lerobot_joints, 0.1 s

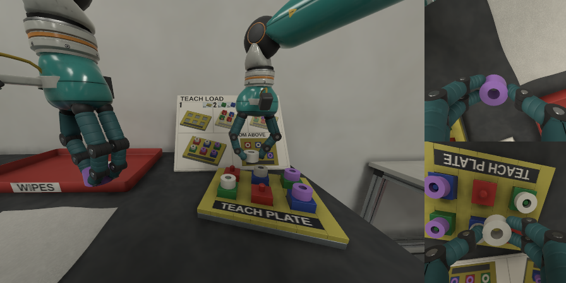R joints 107 38 -94 75 -72 77 143, 529 -59 120, 0 2 -100, -5 100 2, 26, tips 0 -22 145, 12 22 146, -12 22 146. L joints 105 73 -91 123 -78 76 139, 378 199 139, -1 0 -100, 34 94 0, 26, tips 0 22 145, 12 -20 146, -12 -23 146. Torso joints 480. Base. Head 5 15. Camera 201 8 233, 96 8 -26, 9 -100 0
{"right_j1.pos": 107.2, "right_j2.pos": 37.7, "right_j3.pos": -93.7, "right_j4.pos": 75.1, "right_j5.pos": -71.8, "right_j6.pos": 76.6, "right_j7.pos": 143.3, "right_grip.pos": 21, "right_thumb_x.pos": 0.0, "right_thumb_y.pos": -21.8, "right_thumb_z.pos": 144.8, "right_index_x.pos": 11.5, "right_index_y.pos": 21.8, "right_index_z.pos": 146.3, "right_middle_x.pos": -11.5, "right_middle_y.pos": 21.7, "right_middle_z.pos": 145.9, "left_j1.pos": 105.1, "left_j2.pos": 73.1, "left_j3.pos": -90.8, "left_j4.pos": 122.5, "left_j5.pos": -78.0, "left_j6.pos": 76.2, "left_j7.pos": 139.0, "left_grip.pos": 21, "left_thumb_x.pos": 0.0, "left_thumb_y.pos": 22.0, "left_thumb_z.pos": 145.0, "left_index_x.pos": 11.5, "left_index_y.pos": -19.9, "left_index_z.pos": 145.8, "left_middle_x.pos": -11.5, "left_middle_y.pos": -22.7, "left_middle_z.pos": 146.4, "t1.pos": 479.9, "forward.pos": 0.0, "left.pos": 0.0, "turn_left.pos": 0.0, "pan.pos": 5.0, "tilt.pos": 15.0}

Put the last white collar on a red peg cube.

{"right_j1.pos": 106.6, "right_j2.pos": 29.9, "right_j3.pos": -93.4, "right_j4.pos": 62.3, "right_j5.pos": -70.9, "right_j6.pos": 78.3, "right_j7.pos": 141.4, "right_grip.pos": 9, "right_thumb_x.pos": 0.0, "right_thumb_y.pos": -6.5, "right_thumb_z.pos": 138.9, "right_index_x.pos": 11.5, "right_index_y.pos": 8.8, "right_index_z.pos": 142.3, "right_middle_x.pos": -11.5, "right_middle_y.pos": 8.8, "right_middle_z.pos": 141.9, "left_j1.pos": 105.1, "left_j2.pos": 73.1, "left_j3.pos": -90.8, "left_j4.pos": 122.5, "left_j5.pos": -78.0, "left_j6.pos": 76.2, "left_j7.pos": 138.9, "left_grip.pos": 9, "left_thumb_x.pos": 0.0, "left_thumb_y.pos": 5.9, "left_thumb_z.pos": 139.0, "left_index_x.pos": 11.5, "left_index_y.pos": -7.3, "left_index_z.pos": 141.2, "left_middle_x.pos": -11.5, "left_middle_y.pos": -8.0, "left_middle_z.pos": 141.6, "t1.pos": 479.9, "forward.pos": -0.1, "left.pos": 0.1, "turn_left.pos": 0.0, "pan.pos": 5.0, "tilt.pos": 15.0}
